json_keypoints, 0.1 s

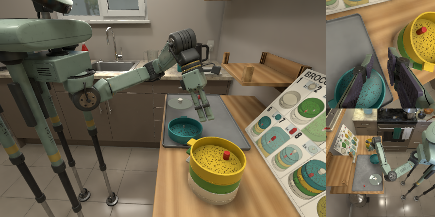R 746 -93 139, 40 -29 -87, -24 -95 20, 26. Base. Camera 694 -577 414, -17 86 -48, 98 19 -1
{"arm": {"points": [697.7, -59.0, 243.7, 751.5, -71.3, 134.7, 740.2, -115.4, 144.0]}, "base": [0.0, 0.0, 0.000]}

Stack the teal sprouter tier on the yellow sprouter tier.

{"arm": {"points": [675.4, -20.7, 224.7, 741.8, -41.1, 124.2, 725.1, -83.7, 132.5]}}
